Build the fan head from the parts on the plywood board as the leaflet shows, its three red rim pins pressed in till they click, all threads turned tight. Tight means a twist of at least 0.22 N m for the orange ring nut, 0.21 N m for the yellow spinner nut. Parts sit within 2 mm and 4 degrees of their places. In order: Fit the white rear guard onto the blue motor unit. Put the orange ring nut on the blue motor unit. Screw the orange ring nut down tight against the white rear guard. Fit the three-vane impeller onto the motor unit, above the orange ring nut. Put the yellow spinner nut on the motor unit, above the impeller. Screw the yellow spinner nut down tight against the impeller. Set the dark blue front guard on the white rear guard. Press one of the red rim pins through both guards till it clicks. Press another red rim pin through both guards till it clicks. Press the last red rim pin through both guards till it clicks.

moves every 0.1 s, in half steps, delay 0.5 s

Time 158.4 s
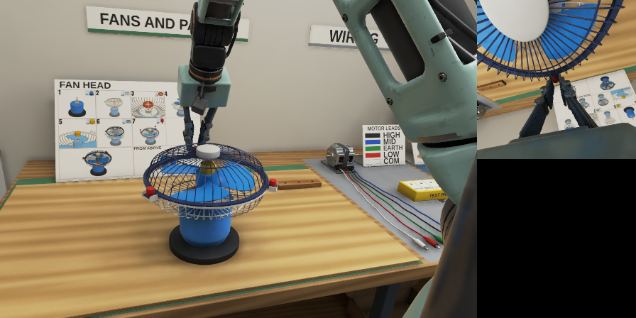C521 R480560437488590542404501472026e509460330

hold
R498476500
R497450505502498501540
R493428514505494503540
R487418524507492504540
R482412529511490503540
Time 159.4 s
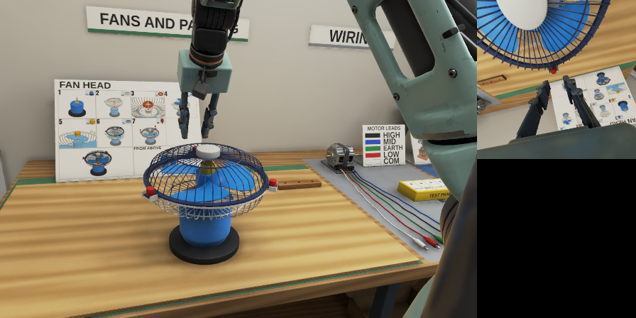C521 R479547439485588544405500469045e514457328

R499492504502498501531
hold
hold
hold
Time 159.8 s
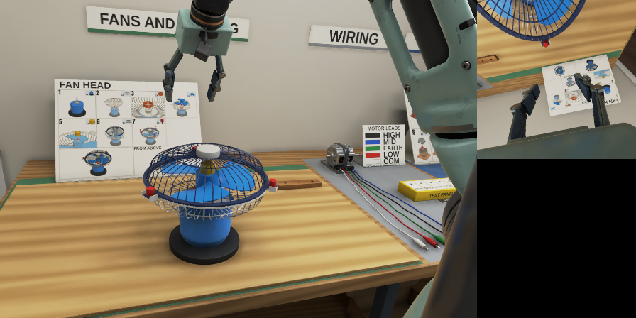C521 R475531445479585549408500462100e517455328

hold
hold
hold
hold
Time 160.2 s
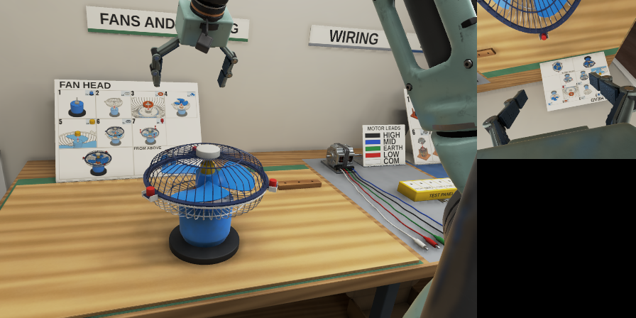C521 R474529445478584550408500461138e518455328

hold
hold
hold
hold
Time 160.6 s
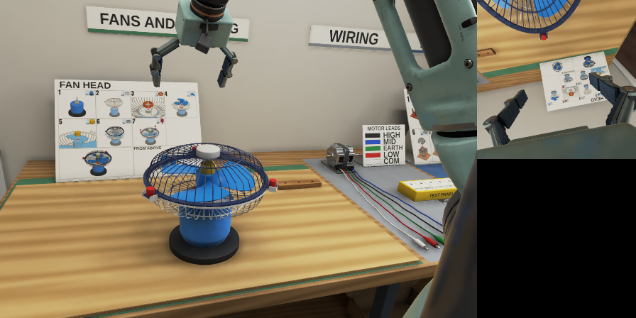C521 R474529445478584550408500461138e518455328

hold
hold
hold
hold
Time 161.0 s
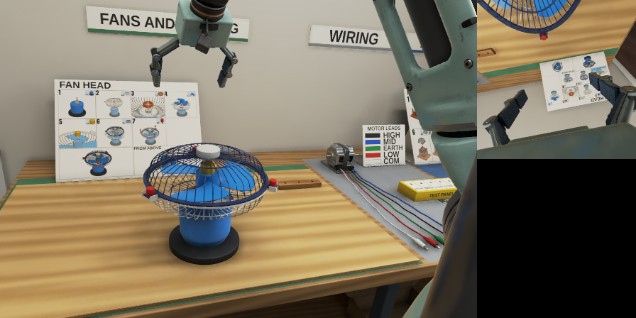C521 R474529445478584550408500461138e518455328

done
